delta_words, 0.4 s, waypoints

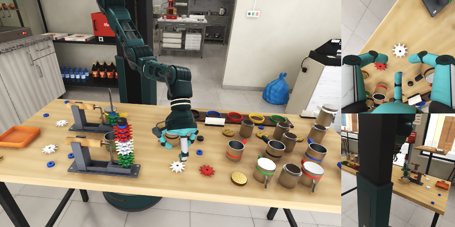R 41 438 497, 0 100 0, -18 0 98, 50, tips 0 -33 138, 29 17 138, -29 17 138. Base. Camera 521, 1 51 86, 100 -3 0

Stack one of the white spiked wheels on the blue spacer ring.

R down 68 away 1 open 1t500500501i500500500m500500500 B500500500
